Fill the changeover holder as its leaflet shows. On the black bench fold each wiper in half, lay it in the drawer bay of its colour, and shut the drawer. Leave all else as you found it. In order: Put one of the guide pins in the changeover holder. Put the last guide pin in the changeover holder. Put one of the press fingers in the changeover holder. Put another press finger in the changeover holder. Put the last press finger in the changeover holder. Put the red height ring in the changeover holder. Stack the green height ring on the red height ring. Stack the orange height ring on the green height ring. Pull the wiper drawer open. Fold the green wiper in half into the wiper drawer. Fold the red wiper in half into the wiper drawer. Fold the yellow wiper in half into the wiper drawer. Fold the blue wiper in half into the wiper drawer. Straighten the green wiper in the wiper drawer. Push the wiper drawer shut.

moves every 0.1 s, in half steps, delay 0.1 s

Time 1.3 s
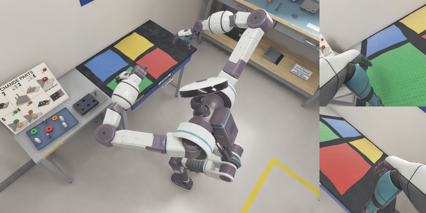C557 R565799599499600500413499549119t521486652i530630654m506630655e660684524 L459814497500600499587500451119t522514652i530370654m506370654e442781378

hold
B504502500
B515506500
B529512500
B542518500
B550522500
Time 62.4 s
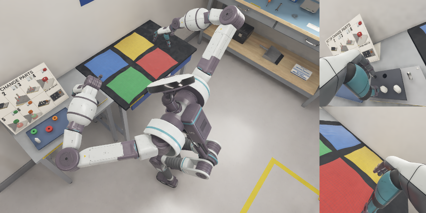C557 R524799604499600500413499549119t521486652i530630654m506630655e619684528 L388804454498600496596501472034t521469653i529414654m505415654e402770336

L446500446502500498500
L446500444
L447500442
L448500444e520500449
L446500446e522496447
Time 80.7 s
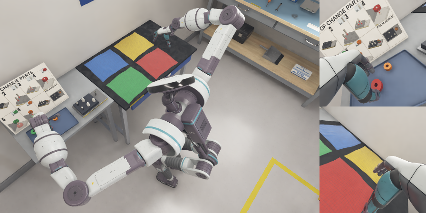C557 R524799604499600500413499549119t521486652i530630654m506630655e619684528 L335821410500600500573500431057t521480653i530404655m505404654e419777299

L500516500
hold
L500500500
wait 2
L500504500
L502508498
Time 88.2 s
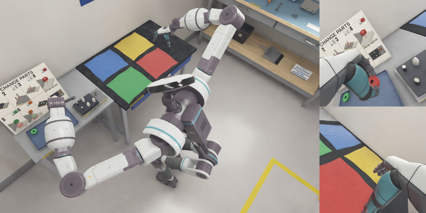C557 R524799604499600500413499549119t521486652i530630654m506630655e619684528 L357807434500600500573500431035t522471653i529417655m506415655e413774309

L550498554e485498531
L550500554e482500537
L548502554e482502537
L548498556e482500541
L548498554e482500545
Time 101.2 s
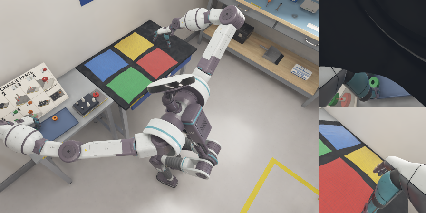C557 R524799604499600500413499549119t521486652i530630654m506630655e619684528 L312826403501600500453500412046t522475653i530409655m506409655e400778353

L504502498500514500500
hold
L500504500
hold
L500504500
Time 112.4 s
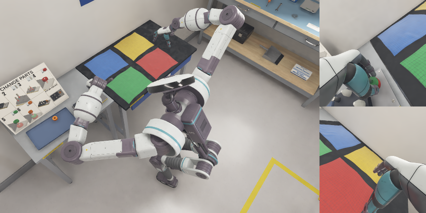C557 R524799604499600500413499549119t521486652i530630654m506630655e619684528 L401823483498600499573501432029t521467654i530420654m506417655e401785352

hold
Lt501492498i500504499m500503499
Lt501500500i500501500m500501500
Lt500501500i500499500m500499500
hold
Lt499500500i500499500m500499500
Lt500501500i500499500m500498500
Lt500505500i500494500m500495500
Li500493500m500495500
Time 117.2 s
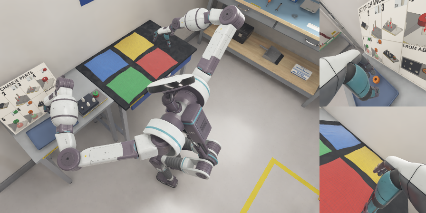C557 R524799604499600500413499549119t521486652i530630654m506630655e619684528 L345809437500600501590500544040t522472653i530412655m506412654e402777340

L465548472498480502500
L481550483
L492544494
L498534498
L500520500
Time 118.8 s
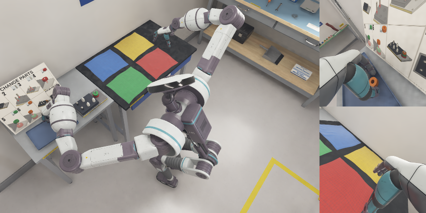C557 R524799604499600500413499549119t521486652i530630654m506630655e619684528 L338827431499600500583501556040t522472653i530412655m506412654e403784340

L500506500
L500504500
L500504500
hold
L500504500
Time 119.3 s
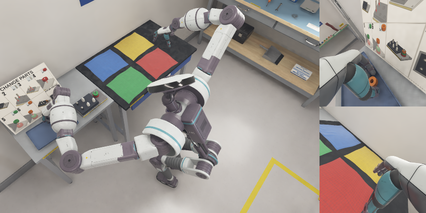C557 R524799604499600500413499549119t521486652i530630654m506630655e619684528 L338828431499600500583501556040t522472653i530412655m506412654e403784339

L500506500
L500500500
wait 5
Lt500499500i499501500m500501500
Lt500495500i499505500m500505500
hold
Lt500495500i500505500m500505500
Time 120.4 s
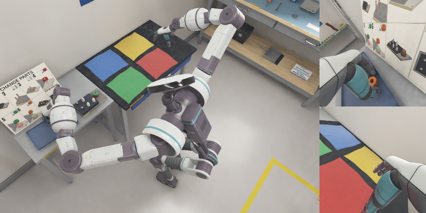C557 R524799604499600500413499549119t521486652i530630654m506630655e619684528 L338828431499600500583501556038t522471653i530413655m506413654e403785340

Lt500495500i500505500m500505500
Li500505500m500505500
Lt500495500i500505500m500505500
Lt500499500i500501500m500501500
Lt500494498i500503499m500501499
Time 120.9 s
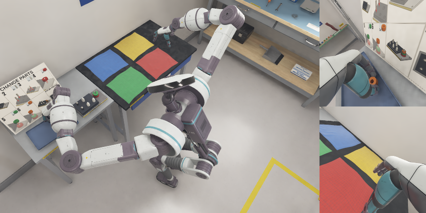C557 R524799604499600500413499549119t521486652i530630654m506630655e619684528 L338828431499600500583501556025t522466654i530421655m506421655e403785340

Lt500488497i500506498m500502499
Lt501485496i500508497m500504498
Lt501488497i500507498
Lt501490498i500506499
hold
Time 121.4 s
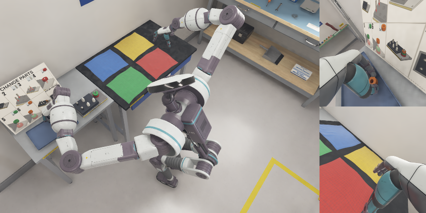C557 R524799604499600500413499549119t521486652i530630654m506630655e619684528 L338828431499600500583501556023t522464653i530421654m505420654e403785339

hold
Li500506498
hold
hold
hold
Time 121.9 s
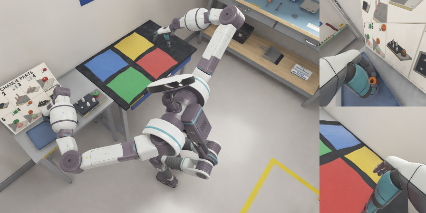C557 R524799604499600500413499549119t521486652i530630654m506630655e619684528 L338828431499600500583501556023t522464653i530421654m505420654e403785339

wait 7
L500492500
L500480500
L502464502
L506454504
L515446513500506500500
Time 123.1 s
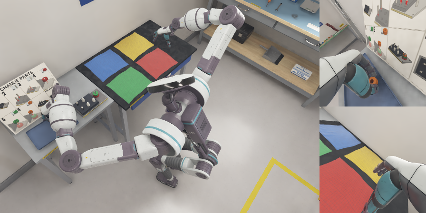C557 R524799604499600500413499549119t521486652i530630654m506630655e619684528 L338823431499600500583501556023t522464653i530421654m505420654e403783340

L525444521500514500500
L535448528500518500500e498476500
L539454532500520500500e498476500
L541464534500522498500e498482504
L542474536500524498500e498490504
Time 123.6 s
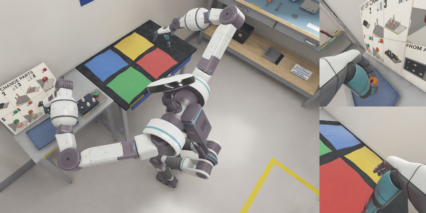C557 R524799604499600500413499549119t521486652i530630654m506630655e619684528 L346810437499600500590501544023t522464653i530421654m505420654e402778340

L542484536500526500500e500496498
L544494536500528500500e500498500
L544498538500528498500
L544498538500528498500
L544498538502530500500
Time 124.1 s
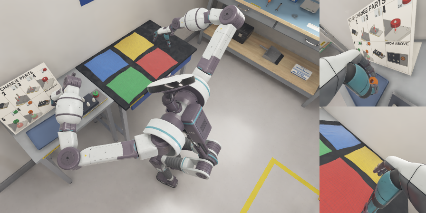C557 R524799604499600500413499549119t521486652i530630654m506630655e619684529 L358807447500600499598500521023t522464653i530421654m505420654e402776341

L544498536502530500500
L544500536500528498500t501489497i499507498m501504499e498498502
L544498538500528498500t501487497i499508498e498496506
L546498538502528500500t501489497i499507498e500500506
L546498538502530500500t501488497i500508498e500502506
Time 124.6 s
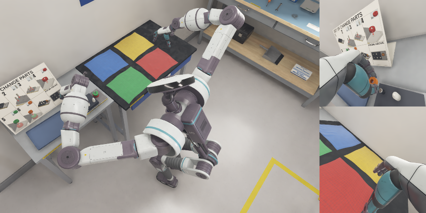C557 R524799604499600500413499549119t521486652i530630654m506630655e619684528 L369806457500600500600500494023t522464653i530421654m506420654e401777343

L544500538500530498500t501489497i500507498e498504508
L544500538500528498500t501488497i500508498m500505498e497504512
L544498538502528500500t501486496i499509497e500502510
L544500538502528500500t500491498i499506499m500504499e499502512
L544500536500528500500t500490498i500506498
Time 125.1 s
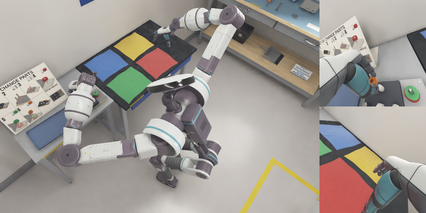C557 R524799604499600500413499549119t521486652i530630654m506630655e619684528 L381806467499600500595501469023t522464653i530421654m506420654e401777345

L546500536500530498500t500491498
L544498538502530498500
L544498538502528498500t501490497
L544498538500528500500t501488497i499507498m500505498e497498520
L544498536500528500500t501490497i499506498m500504498e497498518
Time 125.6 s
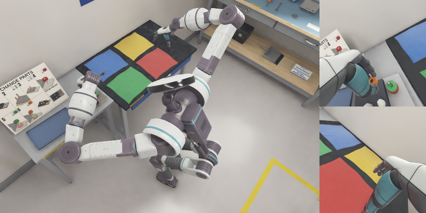C557 R524799604499600500413499549119t521486652i530630654m506630655e619684529 L393806477500600500583500445023t522464653i530422654m506420655e400778350

L539502532502524500500t501490498e497502512
L529508523502518498500t501488497i500507498
L515516513500510498500t501487497i500508498m501505499
L504520504t500490498i500506499m501503499
L500514500
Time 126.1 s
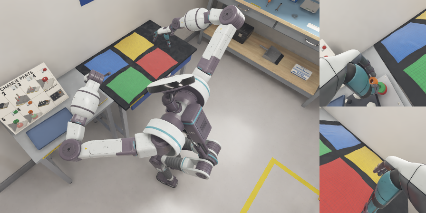C557 R524799604499600500413499549119t521486652i530630654m506630655e619684528 L401808483500600500573500432023t522464653i530422654m506421654e400779354

L500504500502500500500
L500500500
hold
hold
L500504500
L502508498
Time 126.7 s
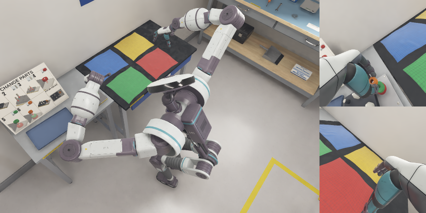C557 R524799604499600500413499549119t521486652i530630654m506630655e619684528 L401809483500600500573500432023t522464653i530421655m506420654e400780353

L502508498
L502508498498500500500
L500510498
L500512500
L500512500
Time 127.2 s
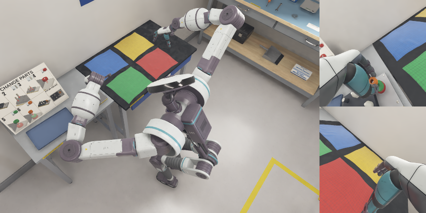C557 R524799604499600500413499549119t521486652i530630654m506630655e619684528 L401812482500600500573499432023t522464653i530421655m506420654e400781353

L500510500
L500510500
L500510500
L500512500
L500512500
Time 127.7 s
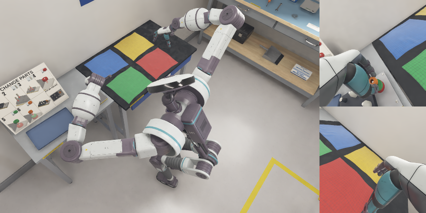C557 R524799604499600500413499549119t521486652i530630654m506630655e619684528 L401815482500600500573499432023t522464653i530421655m506420654e400783353

L500512500
L500512500
L500512500
L500510500
L500510500
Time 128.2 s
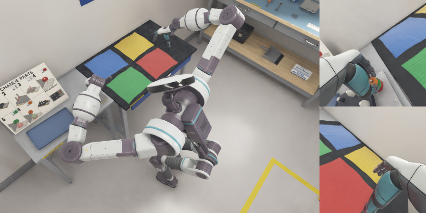C557 R524799604499600500413499549119t521486652i530630654m506630655e619684528 L401818482500600500573499432023t522464653i530421655m506420654e401785352

L500510500
hold
L500502500
Lt502489497i500507498m500504498
Lt502490498i500506499m500504499
Lt501492498i500505499m500503499
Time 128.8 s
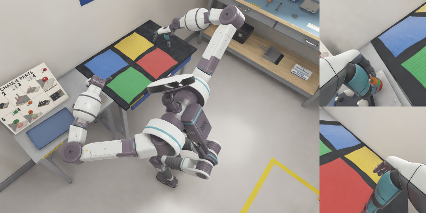C557 R524799604499600500413499549119t521486652i530630654m506630655e619684528 L401819482500600500573500432023t522464653i530422655m506420654e401786352

Lt500497500i500502500m500501500
Lt499500500i499500500m500499500
Lt499501500i500499500
Lm500499500
Lt500501500i500499500m500499500
Lt500503500i500497500m500496500
Lt500506500i500492500m500494500
Li500493500
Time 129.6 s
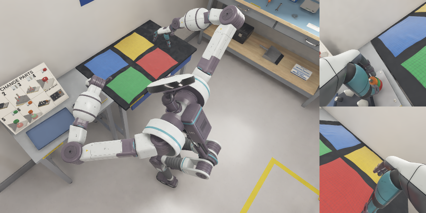C557 R524799604499600500413499549119t521486652i530630654m506630655e619684528 L401820482500600500573499432030t522468654i530418655m506417654e401786352

Lt500502500i500496500
hold
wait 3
L500492500t500502500i500498500m500498500
L500484500t500506500i500494500m500494500e498486500
L500472500t500509500i500491500m500491500e498482502
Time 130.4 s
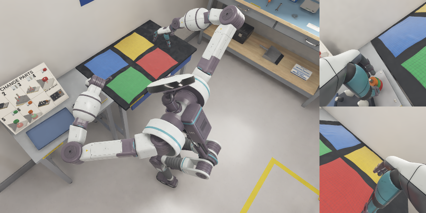C557 R524799604499600500413499549119t521486652i530630654m506630655e619684528 L401819482500600500573499432039t522472654i530412655m506412654e401786352

L500462498e498480504
L502452500e496474506
L500444500
L500440500
L500444500
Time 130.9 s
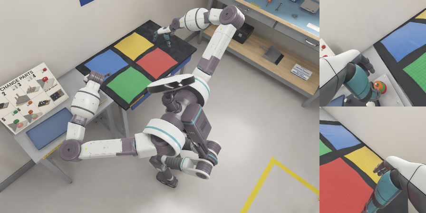C557 R524799604499600500413499549119t521486652i530630654m506630655e619684528 L401807482500600500573500432056t522480654i530404655m506404654e400780353

L500448500
L502456500
L500468500e498478502
L500478500
L500488500
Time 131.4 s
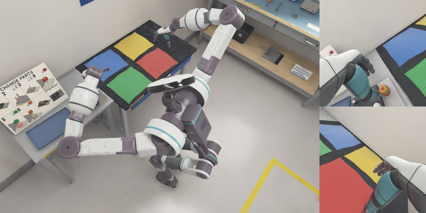C557 R524799604499600500413499549119t521486652i530630654m506630655e619684528 L401796482500600500573500432056t522480654i530404655m506404654e399773355

hold
hold
hold
B498500499
B492499498
B483497496
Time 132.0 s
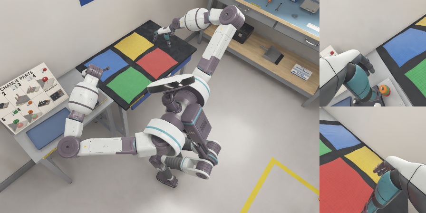C557 R524799604499600500413499549119t521486652i530630654m506630655e619684528 L402795482501600500573499432056t522480654i530404655m506404654e399772355

B473496493
B464495490
B456494488
B449493487
B443492485
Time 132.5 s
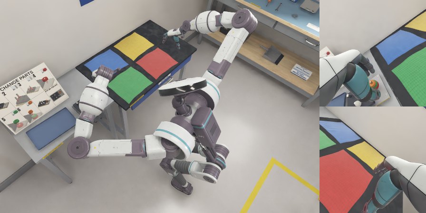C557 R547799598500600500414500552119t521486652i530630654m506630655e637684521 L421795481501600499571499429056t522480654i530404655m506404654e412772355

B438491484
B434491483
B431490482
B429490481
B428490481
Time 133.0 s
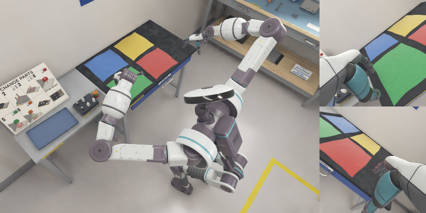C557 R591799586499600500418499557119t521486652i530630654m506630655e675684504 L458795477500600499566499425056t522480654i530404655m506404654e441772352

B429491481
B431491481
B434491482
B439492484
B444492485
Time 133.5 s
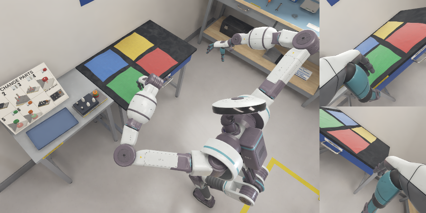C557 R638799570499600500422499562119t521486652i530630654m506630655e716684483 L497794470500600500561500421056t522480654i530404655m506404654e472772346

B451493487
B458494489
B466495491
L496504502500500500500 B474496493
B484498496
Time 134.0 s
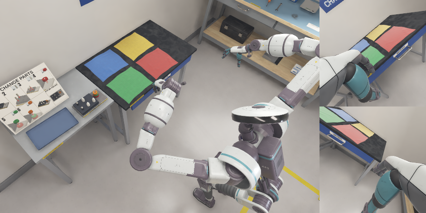C557 R667799559499600501425499566119t521486652i530630654m506630655e743684467 L522794465500600500558500418056t522480654i530404655m506404654e493772341

B493499498
hold
hold
hold
hold
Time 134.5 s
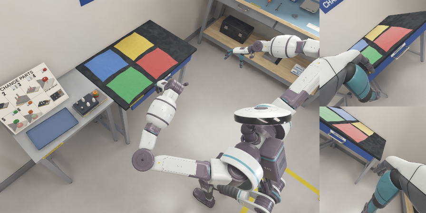C557 R669800558499600500425499566119t521486652i530630654m506630655e747684464 L524795464500600499557500418056t522480654i530404655m506404654e496772341

hold
hold
hold
L504506508502500502500t500496500i500502500m500501500
L509512516506498504500t500492500i500506500m500505500
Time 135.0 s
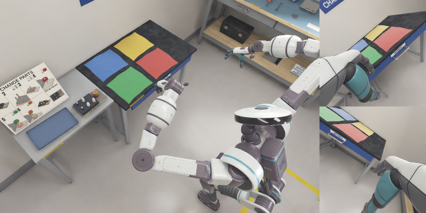C557 R670799557499600500425499566119t521486652i530630654m506630655e747684464 L525795464500600500557500418056t522480654i530404655m506404654e496772341

L517520529508496506500i500509500m500508500
L520526539512494511500i500506500m500510500
L526536549513494513500t500496500i500506500m500505500
L530540555515494515500t500500499i500502500m500500499e510524544
L531542559517494517500t500495499i500505499m500500499e512526549
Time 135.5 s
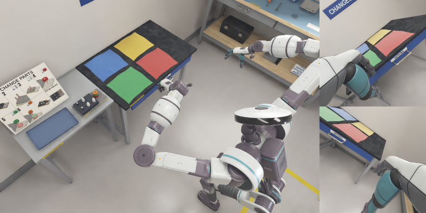C557 R670799557499600500425499566119t521486652i530630654m506630655e747684464 L529801474492599509560512421038t522471654i530413655m506413654e498777347

L531540559519494517500t500499500i500501500m500502500e516530553
L531544559517494515500t500498500i500503499m500500501e518536553
L531542559517494515500t500494499i500505499m500502500e521534557
L531542559517492517500t499500500i500499500m500501500e523534559
L531544559519492517500t500501500e527536559
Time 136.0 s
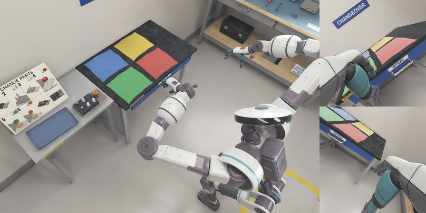C557 R670799557500600500425499566119t521486652i530630654m506630655e747684464 L537812490477595523561532428030t522467653i530418654m506414654e502784361

L531544561519494517500i500497501e529536557
L531544559517494517500i500499500e533538560
L529544559517494515500e535538560
L531544559517494515500e539538560
L531544559517492517500e541538560
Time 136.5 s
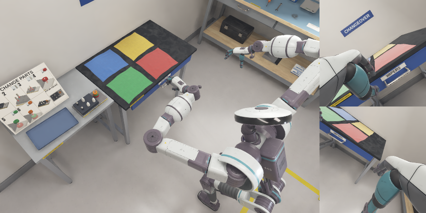C557 R670799557500600500425499566119t521486652i530630654m506630655e747684464 L544823507463586535560551438034t522469653i530415654m506415654e510793377

L531542559517492517500e545536560
L529546559517494517500e548536556
L523544559517494515500e548534552
L512548553513494513500e542532542
L496550548510496508500e535528532
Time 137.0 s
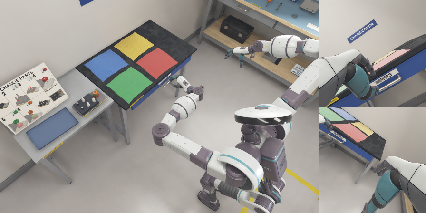C557 R670799557500600500425499566119t521486652i530630654m506630655e747684464 L551833523449574545555567451034t522469653i530415654m506415654e522803392

L480546539e521520517
L475542529e512516507
L475532519e506510500
L483522513
L492510506
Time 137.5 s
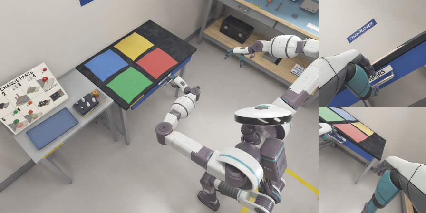C557 R670799557499600500425499566119t521486652i530630654m506630655e747684464 L546844531447571546554570453034t522469653i530415654m506415654e528808397

hold
hold
L500500500
L500502502
L498504504
L494506504
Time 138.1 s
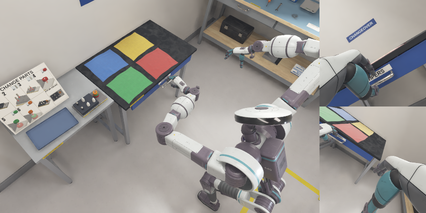C557 R670799557499600500425499566119t521486652i530630654m506630655e747684464 L546845532447571546554570453034t522469653i530415654m506415654e528808397

L494508506
L494510506
L494510506
L494508504
L494508504
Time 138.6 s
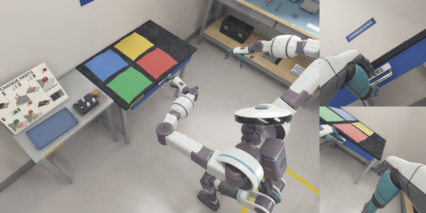C557 R670799557499600500425499566119t521486652i530630654m506630655e747684464 L544847533447571546554570453034t522469653i530415654m506415654e529809397

L494508506
L494508506
L494508506
L494508506502500502500
L494508506e502498504
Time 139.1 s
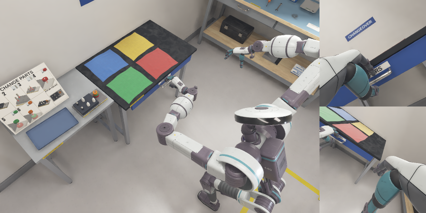C557 R670799557499600500425499566119t521486652i530630654m506630655e747684464 L542849535447571546554570453034t522469653i530415654m506415654e530810397

L494508506
L492506506
L496506502
hold
L500500500
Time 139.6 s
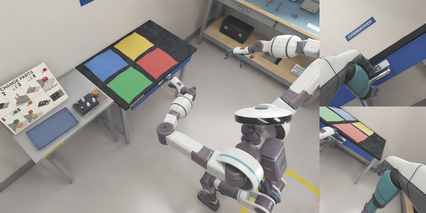C557 R670799557499600500425499566119t521486652i530630654m506630655e747684464 L541851536446570547553571454034t522469653i530415654m506415654e530811398

hold
Lt500499500i500501500m500501500
Lt500496500i500504500m500504500
hold
Lt500496500i500505500m500505500
Lt500497500i500505500m500505500
Lt500497500
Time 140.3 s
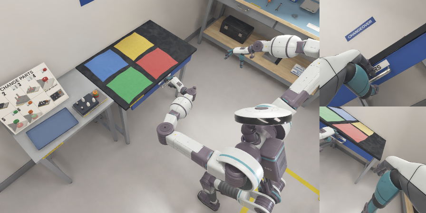C557 R670799557499600500425499566119t521486652i530630654m506630655e747684464 L541851536446570547553571454026t522465653i530419654m506419654e530811398

Lt499497500i500505500m500505500
Lt499497500i500505500m500505500
Lt500497500i500505500
Lt500497500i500505500m500505500
Lt500496500i500505500m500505500
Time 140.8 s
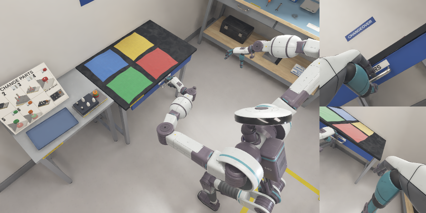C557 R670799557499600500425499566119t521486652i530630654m506630655e747684464 L541851536446570547553571454015t521461653i530426655m506426654e530811398

Li500500499m500501500
Lt500496500i500499499m500499499
Lt500496500
Lt500496500m500499500
Lt500496500i500499500
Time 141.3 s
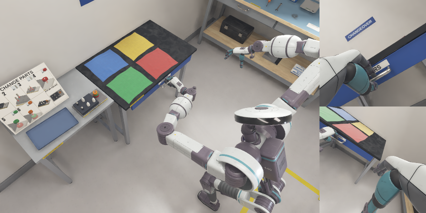C557 R670799557499600500425499566119t521486652i530630654m506630655e747684464 L541851536446570547553571454009t522456653i530427654m506426654e530811398

Lt500497499i500502500m500501500
Lt501487495i499509497m500505498
Lt503477491i499516494m501508496
Lt503475490i499517493m501509496
hold
hold
hold
Lt503476490
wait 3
